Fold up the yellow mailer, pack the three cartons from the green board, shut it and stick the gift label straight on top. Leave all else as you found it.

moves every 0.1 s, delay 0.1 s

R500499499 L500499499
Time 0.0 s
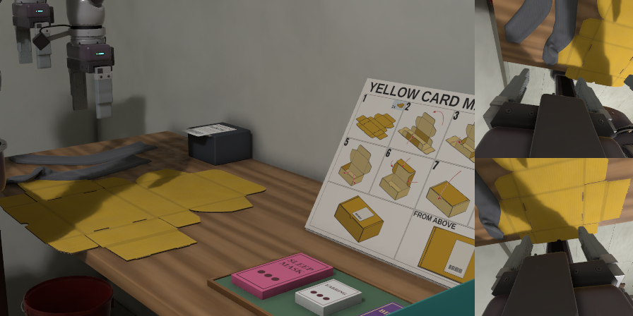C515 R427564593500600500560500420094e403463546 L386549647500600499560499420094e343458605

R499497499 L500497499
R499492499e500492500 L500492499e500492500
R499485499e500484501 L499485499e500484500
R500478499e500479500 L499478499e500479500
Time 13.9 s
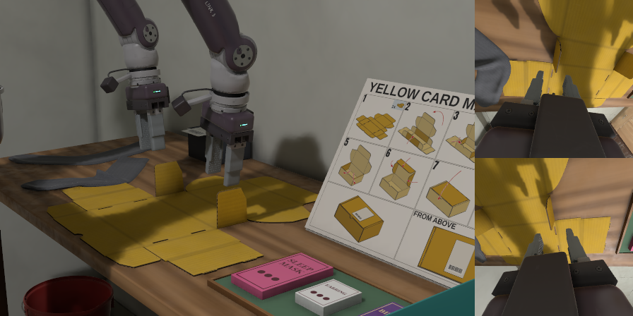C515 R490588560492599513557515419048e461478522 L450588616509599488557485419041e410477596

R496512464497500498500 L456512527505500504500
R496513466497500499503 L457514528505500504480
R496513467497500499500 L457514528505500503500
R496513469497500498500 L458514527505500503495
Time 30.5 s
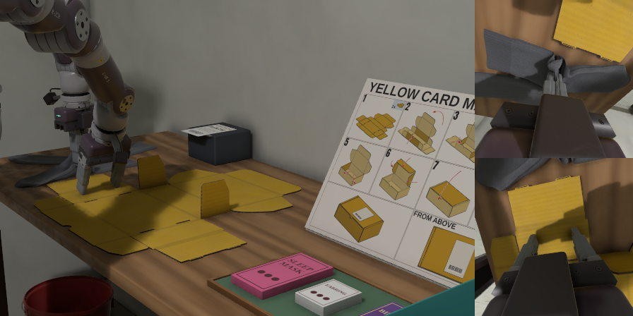C515 R422611624476591533579500561069e424518550 L403608663500600501429500429004e385497622

R500503496 L502504494500508500500
R504502492500501500500 L502506493500508500500
R509502487500502500500 L502506494500507500500
R512503484 L502506495500505500500
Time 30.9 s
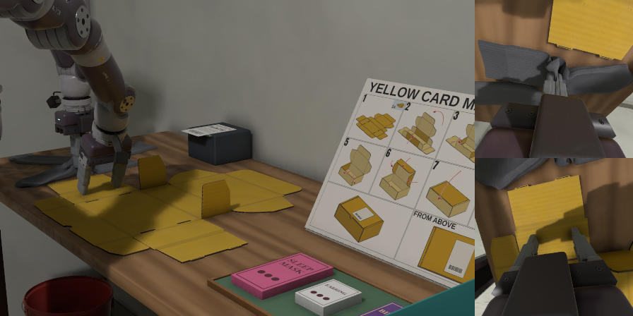C515 R423610623476591533580500560069e424517550 L404610661500600500423500436004e386497622

R512503484499501500500 L501506496500503500540
R512503484499501500500 L500504498500502500540
R511503485499502500500 L500501499500501500524
R511503485
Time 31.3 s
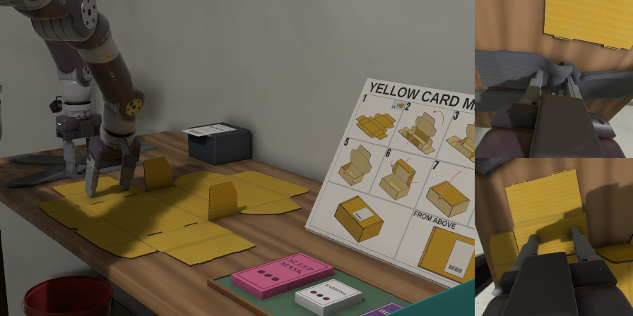C515 R428610618476591534581500558069e427513548 L405612660500600500420500440045e387500622

R511503485499501500500e507493498 L500498499
R507503489 L500490499
R503499493 L500481499501500500504
R502483492498500499500 L500477499
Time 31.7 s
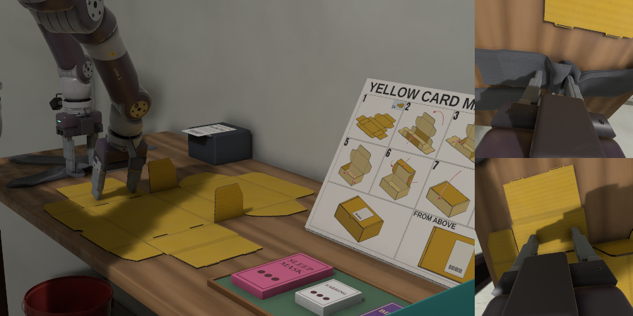C515 R432610614476591534582500557069e430510547 L405610660500600500420500440050e387498622

R505466489498499499500 L500477499500500500500
R515467475496499498500 L499485498
R524479459494500496500
R529486451494500496500
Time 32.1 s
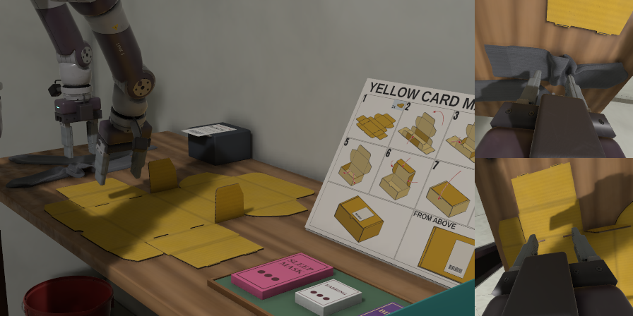C515 R437600606479593530582500558069e432498545 L405602660500600500420500440050e386491621

R531488449493500496500
R531488449493500496500
R530488449493500496500 L500499498500498500500
R529490450493502496500 L503497490500488500500
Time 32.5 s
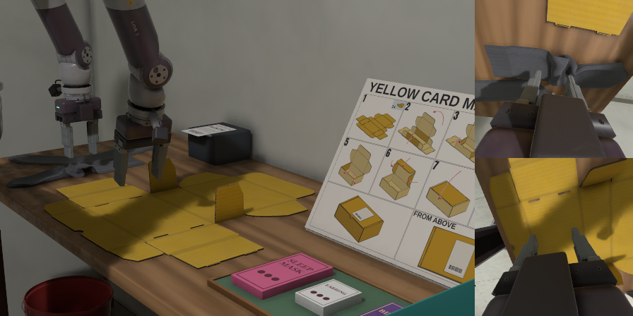C515 R450595584485596522582500557069e439485536 L405603660500600500420500440050e386491621

R529491452493506497500 L507496482499477500500
R528494456493514498500 L509496478499472500500
R526498460493521500497 L509496477498471500503
R525501463494528501500 L508496478498471500500
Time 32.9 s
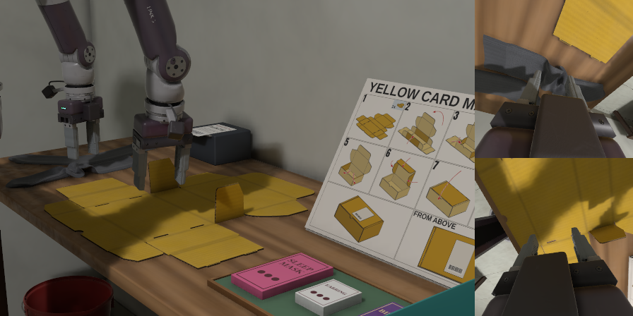C515 R463592565490598515590502544068e445477528 L408601653500600499445499416050e388488618

R524503466495532502500 L508496479498471500500
R524504467495534502500 L508496478498472500500
R524505466495536502495 L509495478499471500500
R523505466495536502500 L509495478499471500500
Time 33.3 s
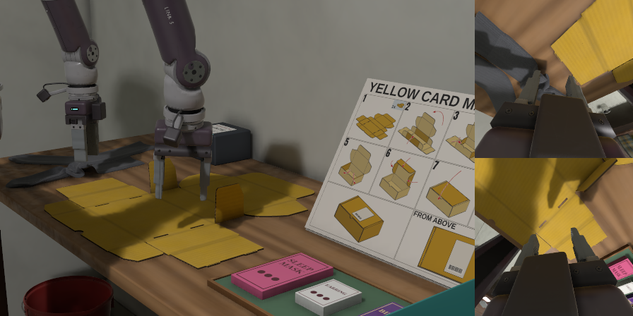C515 R473593551494599512600507497061e453476522 L412600644501600497486497401053e391484615

R523504466495535502500 L508496478498472500500
R524504466496535502500 L508496478498471500503
R523505466496535502495 L509496478498471499500
R523504467495535502500 L509496478498472499500
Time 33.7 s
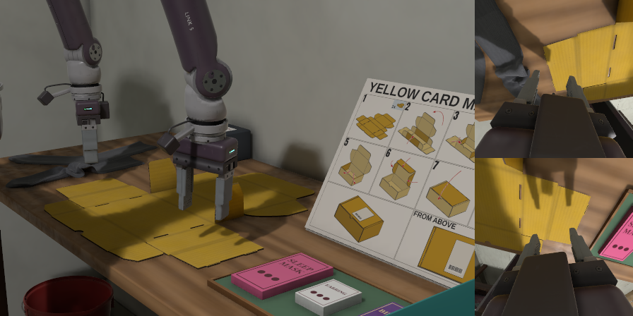C515 R484596537495599509584509447056e460476515 L416599635502600496530495405056e395480611

R521504469495533502500 L508496480498474500500
R514502480497521501500 L504497488499483500500
hold
R500499499499501499500 L499499499
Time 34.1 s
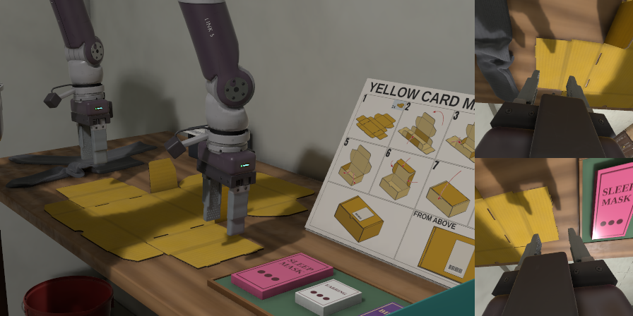C515 R491597527495600506558508419056e467478508 L419597628504600495558494419056e397478607

hold
hold
hold
hold
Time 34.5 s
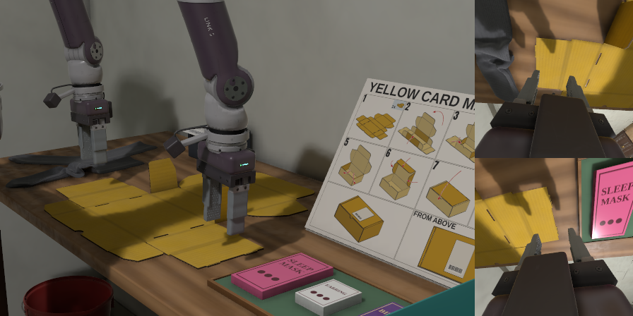C515 R491597527496600505558507419056e467478509 L419597628504600495558493419056e397478607

R499499499
hold
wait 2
R500509511500498500500 L492509504500498500500
R501520520500496500500 L487520508500496500500
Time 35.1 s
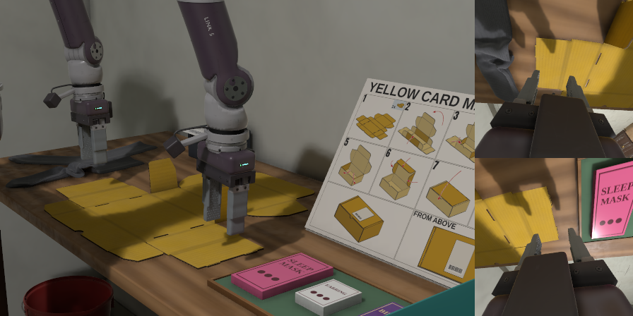C515 R491597527496600505558507419056e467478509 L419597628504600495558493419056e397478607

R500528517500497500500 L490528507500496500500
R499530509 L495530503
R498525502501499500500 L498524499
R498515500 L500514496
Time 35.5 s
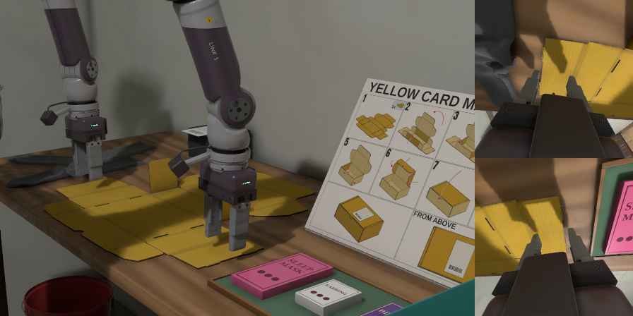C515 R491608534495600505561507421056e468489514 L415609631504600494561493421056e396488611

R496507503 L503506493
R493502506 L506501491
R493502501500501500500 L509501492499501500500
R495502494501503501500 L511501492499503499500
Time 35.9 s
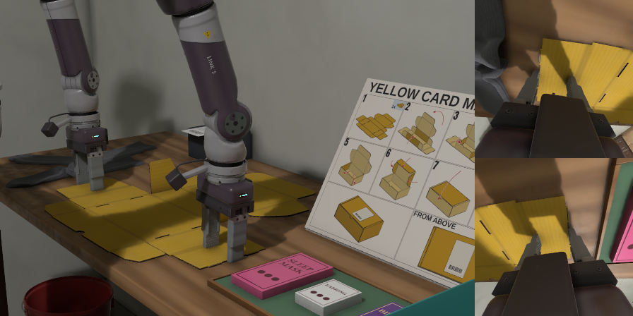C515 R490612535497600505562506422058e468493516 L416613629504600496562494421059e398491611

R494501490501503502500 L512501490499504499500
R494501488501503502500 L511501488498503499500
R495501493 L508501490
L504501492498501499507
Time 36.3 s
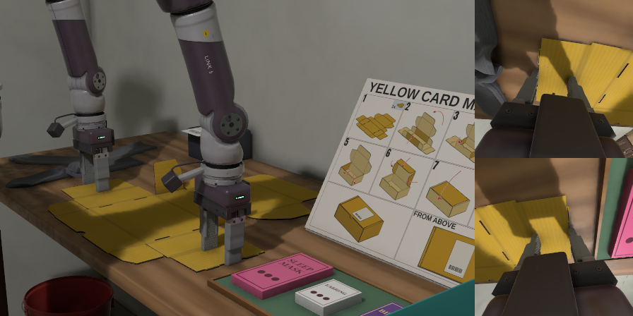C515 R490612531498600505558505419058e468491514 L419613628503600496559495419059e400491609

R496501500
hold
hold
R496501501
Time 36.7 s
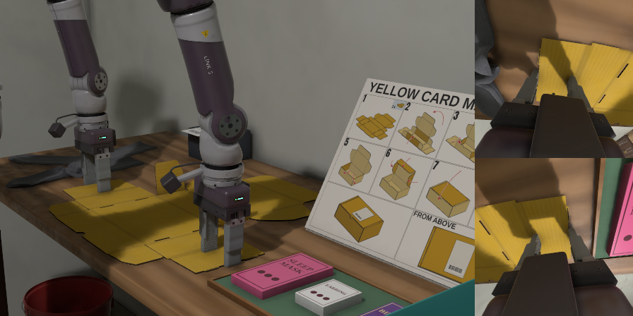C515 R490612530498600505558505419058e468491513 L420613628503600496558495419059e401491609

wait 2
R497496501 L503496494
R498491502 L503491494
R499488504 L503487494
R497487505 L503486493
R495484507 L504485492
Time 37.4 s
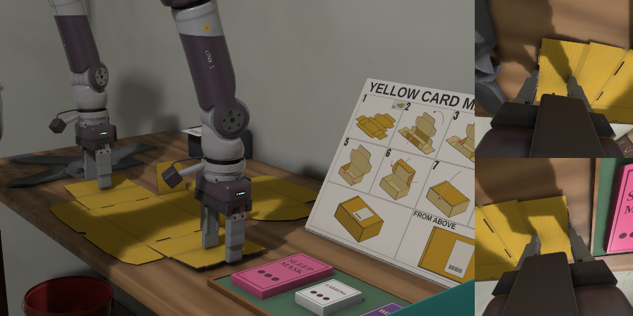C515 R490609530497600505558505418058e468489513 L420610628503600496558495419059e401488608

R493482508 L505482490
R491482511 L507482487
R489483513 L508483485
R488485515 L510486483
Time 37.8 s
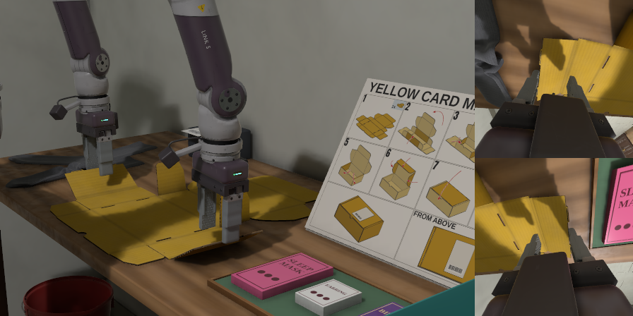C515 R488602533497600504558505418058e465482514 L422602625503600496558495419058e401481605

R487488516 L510487483
R487489517 L511489483
R487491518 L511491482499500499510
R487494517 L512493482
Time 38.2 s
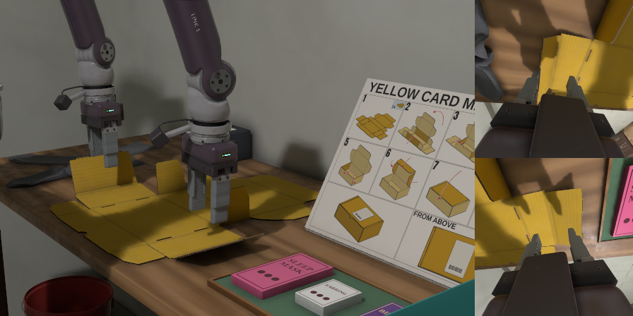C515 R483596539496600505558506419056e461477517 L427597618504600495558494419056e403476600

R487496516 L511496482500500500490
R492498510 L507498489
L502499496
hold
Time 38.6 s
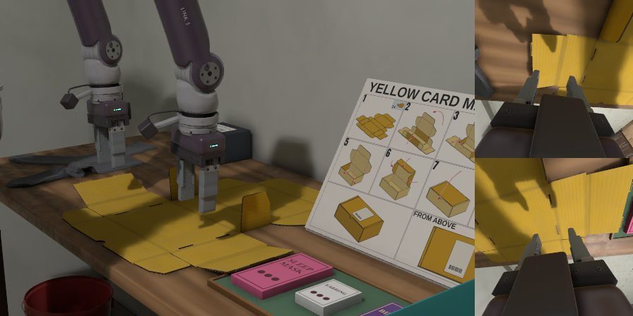C515 R479594546496600505558507419056e457476521 L431595612504600495558494419057e406475596

R499499499
hold
hold
R496499483500499500500 L493499484500499500500
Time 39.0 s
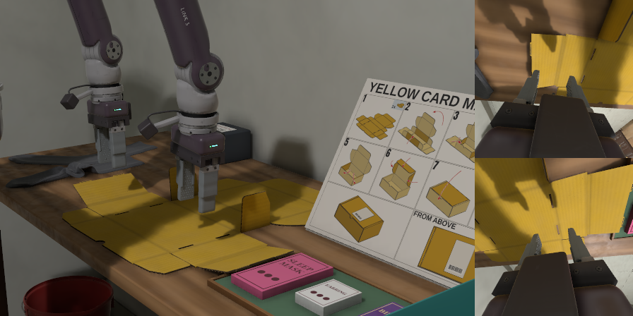C515 R479594546496600506558507419056e457476521 L431595612504600495558493419057e406475596

R494499466500498500500 L485498469
R493498459500498500500 L482498461500498500500
R492499459500498500500 L482499461
R490503464500498500500 L482503465499498500500
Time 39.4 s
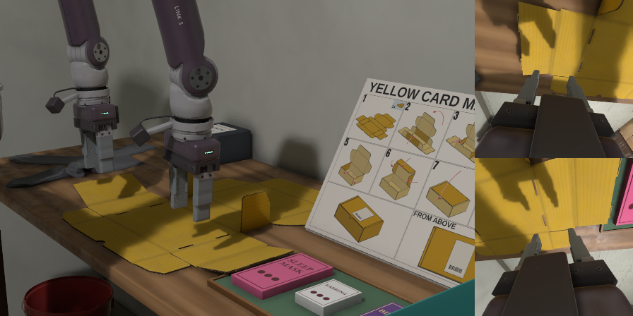C515 R477594532496600506560507420056e458473515 L426595599504600495560494420057e406471591

R487509470500498500500 L483509469
R484518481 L485518476
R484525490 L488526483
R489529496 L493530490
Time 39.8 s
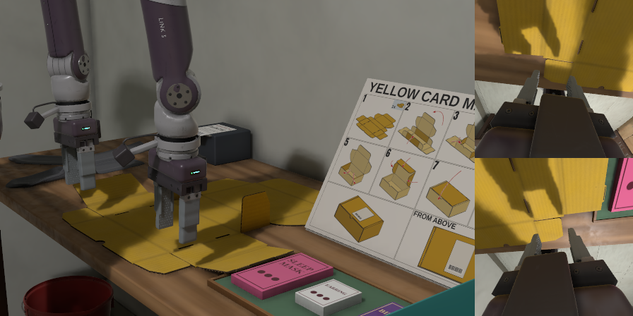C515 R471600521495600506562508422056e459475509 L419601587504600495561493421057e405474583

R495529499 L498528496
R497523500 L500522498
R498514501 L501514498
R495506505 L503506494
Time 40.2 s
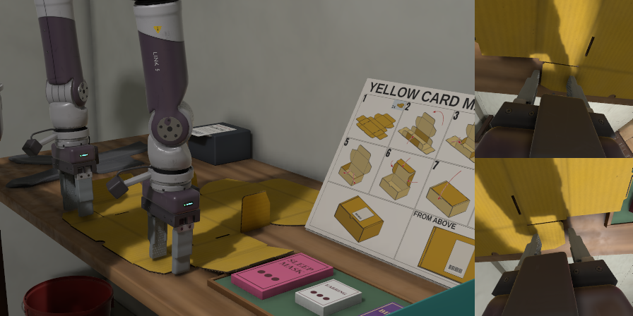C515 R469612521495600505562507422056e459486510 L419612585504600494561493421057e404486581

R492501508 L504501492
R490501510 L501501498
R488501511501501501500 L497501505
R484501513 L494501508499501499500
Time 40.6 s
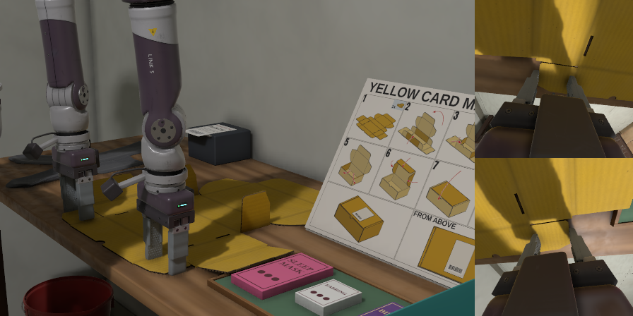C515 R467612523497600504561505421059e458487512 L419613584503600496561495421058e406487580

R482501514502501502500 L492501510499502499500
R483500515502501503506 L492501510
R484500516502501503500 L492501509498502498500
R485500516 L492501509
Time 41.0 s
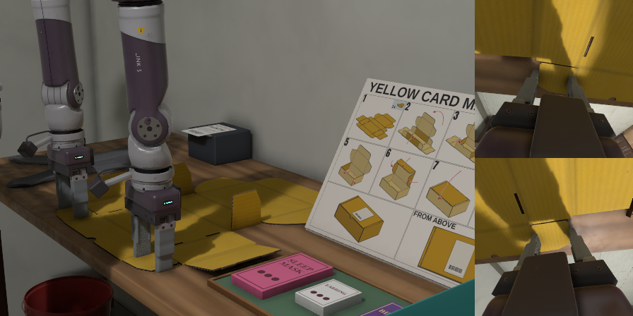C515 R462612526498600503559504420059e454487516 L415613589503600496560495420058e403487584

R485500515503501502500 L492501508498501499500
R485500515 L492501508498502499500
R485500515 L493501508
R489500512 L496501505
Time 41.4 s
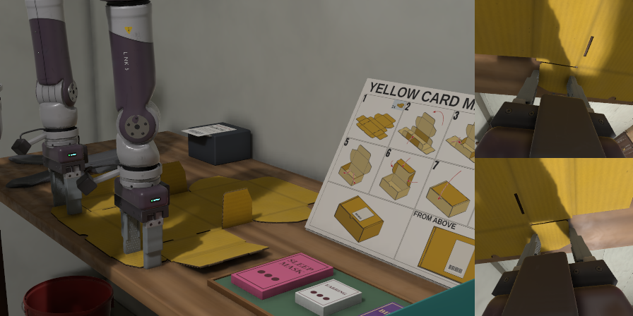C515 R457612529498600504558504419059e450487519 L411613593503600496558495419058e399487587

R494500509
hold
hold
R499496505 L502497496
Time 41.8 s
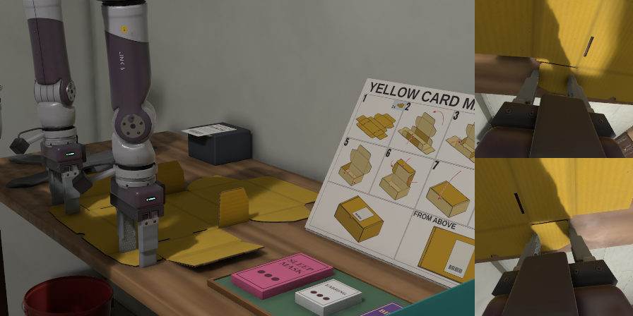C515 R455612530498600504558504419059e448487520 L411613594503600496558495419058e398487589

R500491503502500502500 L503492494
R500487503502500502500 L504488493
R498486504 L505486493498501499496
R496482507 L506482491
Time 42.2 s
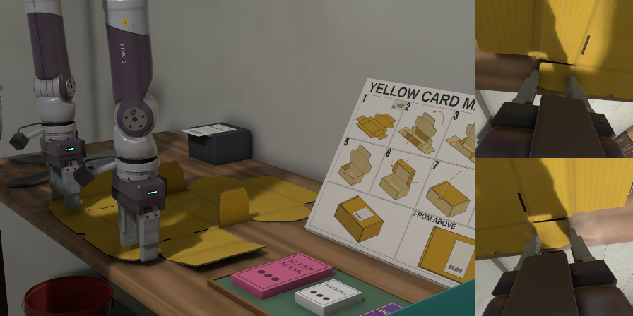C515 R456609530497600504558505418059e448484518 L411609594503600496558495419058e398484587

R494479510503500502490 L508480489497500498494
R492479514506500504500 L510479486494500496500
R490480517508500506494 L512481484491501494491
R489481517509499506500 L512482484491500494500
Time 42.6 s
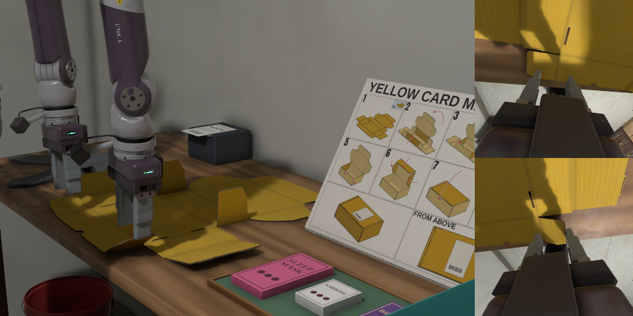C515 R453601534494599508557510419046e446477517 L414601589506599492558490419045e398477584

R487484518510499506490 L512484482491500494491
R485490520510500507500 L514490479490500493500
R485496521509500507494 L514496479490500493494
R487503520507500505500 L513503480493500495500
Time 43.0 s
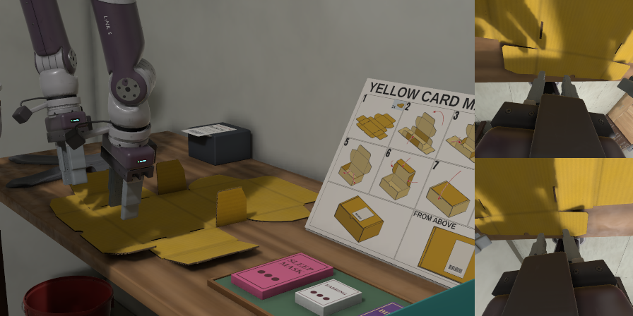C515 R448596542485597521556526421030e440475512 L420596581515597479556474421030e392475580

R488509517505500503500 L512510483496500497500
R490514513503500502500 L509515486
R492518510 L506518489499500499500
R493520508 L505520490
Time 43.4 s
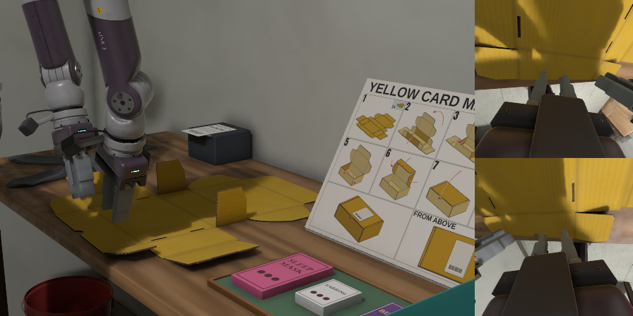C515 R443601549481595526555532423030e438481513 L425601575518595474555468423030e394481577

R494520507 L505519492
R496514504 L502514495
R498507502 L501508498500500499500
R499503500
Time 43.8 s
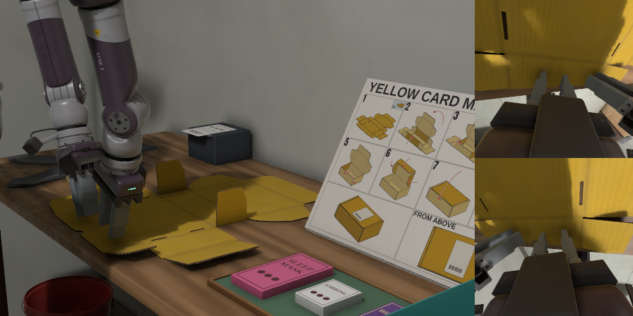C515 R441608552481595526555532423030e437489516 L426609572518595474555468423030e396488576

hold
hold
hold
R504490496496501497500 L493490514504501502500
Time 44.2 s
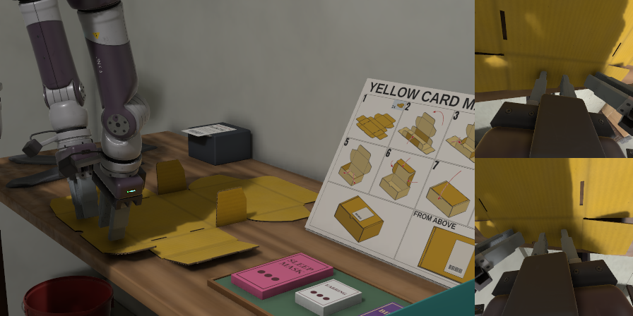C515 R441609552481595527555533423030e437490516 L427609572519595474555468423030e396489576

R509481489492502495514 L485481530508502505513
R516483477491502494500 L478484539509502507500
R523491466490501493516 L474491543510501507512
R527498460490501493500 L473497542510500507500
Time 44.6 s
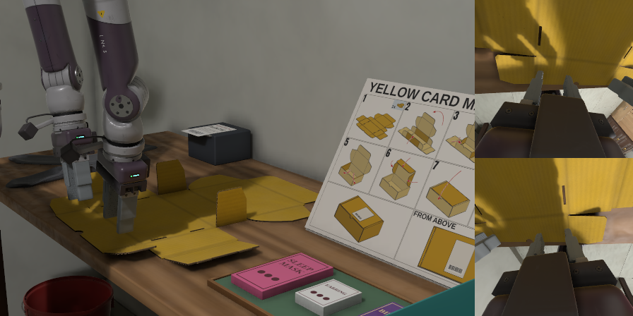C515 R446603545489598517555520419054e439482518 L419604585512598483555479419054e396482581

R525503461491500494500 L475503537509500506500
R516514472493500496500 L482514525507500504500
R507522486 L490522512504500503500
R502520495 L496520503
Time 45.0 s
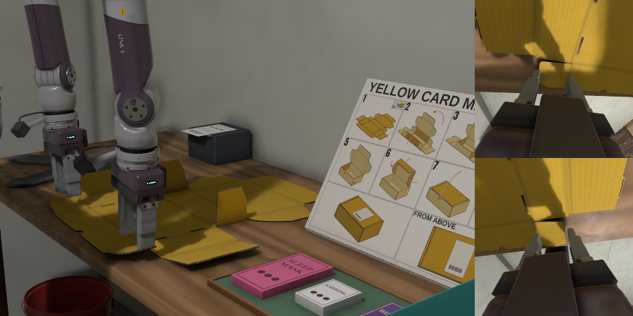C515 R455607532495600507555508417054e447481517 L411607598505600493555492417055e395481590

R498512500 L499512498
R496505503500500499500 L501505495
R496501504 L502501494
R496499504 L502499493
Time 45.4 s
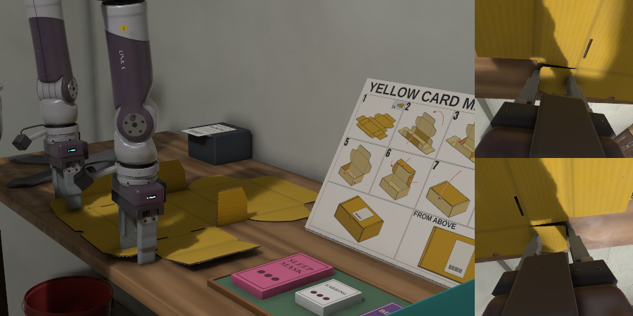C515 R455612532496600506555507417054e447487518 L411612598504600494556493417055e397487591

R496498505 L503498493
R495494506 L503494492
R495489507 L504489491
R494487509 L505487489
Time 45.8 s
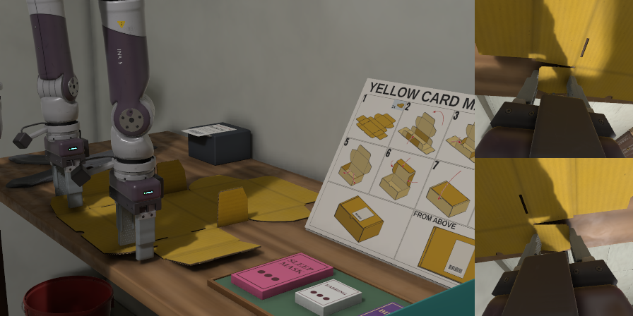C515 R454609533497600505555506417057e447485520 L412610597503600496556495417058e399485590

R493486510503500502495 L506486488497501498495
R492485512505499504500 L508486486494501497500e492490491
R493483512506500504494 L509483487494500496493e492489494
R492483513507500504500 L509483485493500496500e492489494
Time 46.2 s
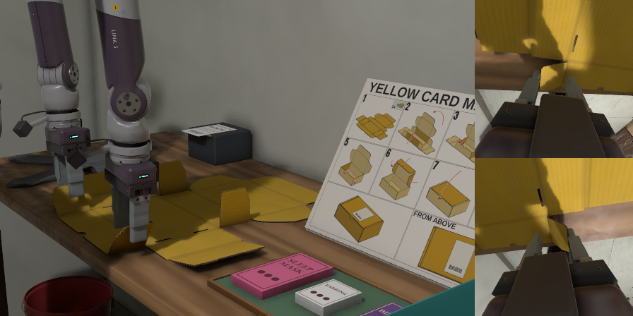C515 R451603537494599509555510417048e444480520 L414604593506600492555490417048e398480587

R490483515508500505489 L510483484492500495489
R487486518509500507500 L510487481490500494500
R486492520511500508493 L512493479489500493493
R487500520509500506500 L512500479491501494500
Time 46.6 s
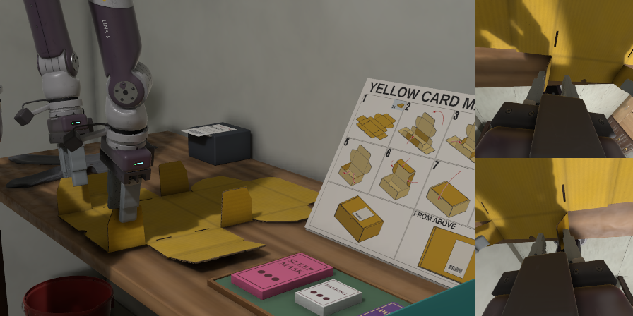C515 R447597544486597520554525419030e439477514 L419598586514597480554476419030e394476584

R488506518505500503500 L512507481494501496500
R489513514 L510513484
R491517512502500501500 L507516487
R493519509 L505518489
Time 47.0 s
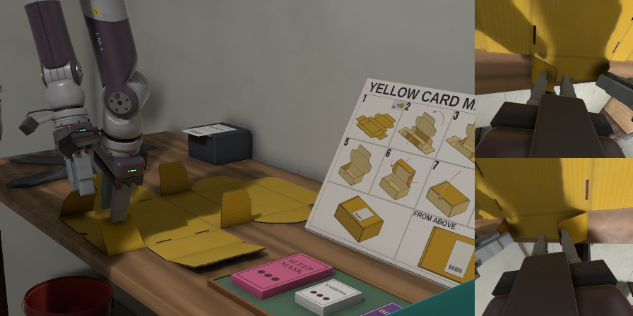C515 R442601552482595526553532421030e437482515 L424602578518595473552468421030e395481581

R494518507 L504519491
R496514504 L502515494
R498508501 L501508497
R499503500 L500503499
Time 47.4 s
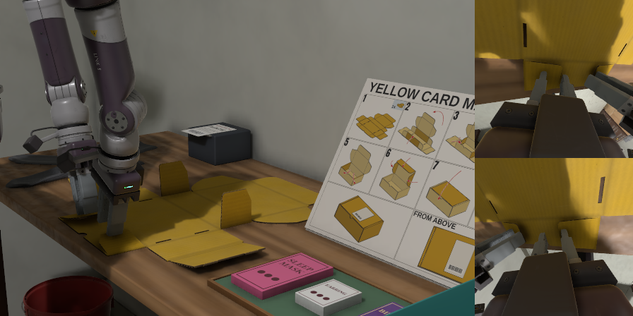C515 R440608555482594527552533421030e436490518 L426609575518595473552468421030e397488579

hold
hold
R506487490498500499497 L499485501501499501497
R513471480496499497500 L498470503503499503500
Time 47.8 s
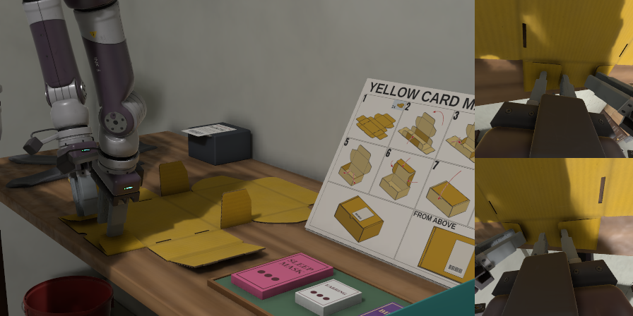C515 R440608554482595527552532421028e436490518 L426609575518595473552468421029e397489579

R515460478495499496500 L495460506505499503500
R515458479494500496509 L493458511506500504509
R522465480493500496500 L494464523506500505500
R532476481493500497515 L496475536506500505510
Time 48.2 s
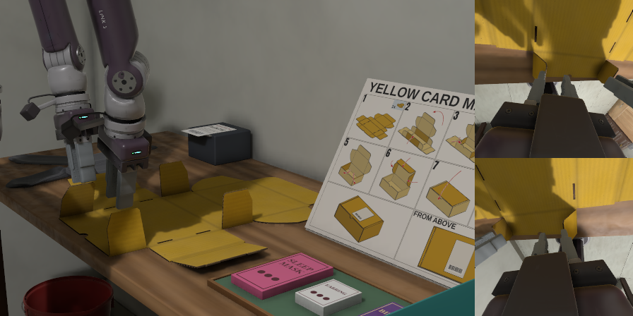C515 R447591545488597520555524420036e438474514 L424592580513597481554477419036e396473578

R542489480493500497500e530485502 L499489546506500504500e502489511
R548500478494500497506 L500499552505500504505
R549508477495500497500 L499507554504500503500
R548514477495500497504 L498513552504500503504
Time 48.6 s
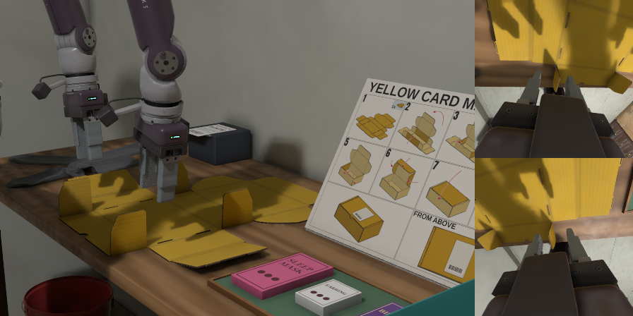C515 R466588537491599512555515418050e449467513 L423588600508599488555485418050e396468586

R546517477496500497500 L497516551505500502500
R545520477497500496500 L497518550504500502500
R537523481497500497500 L498520541504499502500
R528526486 L499522530
